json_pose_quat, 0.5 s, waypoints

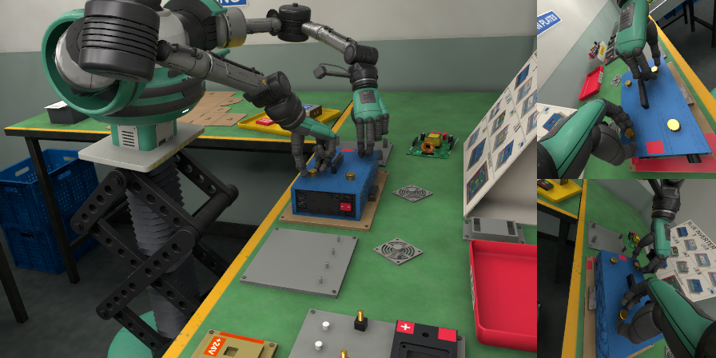R 411 -27 91, 0 -1 -100, 59 81 -1, 26, tips 15 26 124, 23 68 125, 6 67 125, -10 40 66, -22 40 59. L 498 112 89, 0 2 -100, -33 95 2, 27, tips 15 -26 124, 23 -67 126, 6 -68 125, -10 -40 66, -22 -39 59. Base. Camera 670 -931 492, -34 85 -41, 94 34 -8
{"right": {"position": [0.411, -0.027, 0.091], "rotation": [0.001, 0.310, 0.951, -0.004], "gripper": 0.026, "thumb": [0.015, 0.026, 0.124], "index": [0.023, 0.068, 0.125], "middle": [0.006, 0.067, 0.125], "ring": [-0.010, 0.040, 0.066], "little": [-0.022, 0.040, 0.059]}, "left": {"position": [0.498, 0.112, 0.089], "rotation": [0.004, -0.165, 0.986, 0.008], "gripper": 0.027, "thumb": [0.015, -0.026, 0.124], "index": [0.023, -0.067, 0.126], "middle": [0.006, -0.068, 0.125], "ring": [-0.010, -0.040, 0.066], "little": [-0.022, -0.039, 0.059]}, "base": [0.000, 0.000, 0.000]}

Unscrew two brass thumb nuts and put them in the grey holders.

{"right": {"position": [0.413, -0.027, 0.092], "rotation": [0.002, 0.715, 0.699, 0.001], "index": [0.023, 0.067, 0.125], "little": [-0.021, 0.039, 0.060]}, "left": {"position": [0.499, 0.111, 0.089], "rotation": [-0.001, 0.307, 0.952, 0.006], "thumb": [0.015, -0.025, 0.124], "ring": [-0.010, -0.040, 0.065], "little": [-0.021, -0.040, 0.059]}}
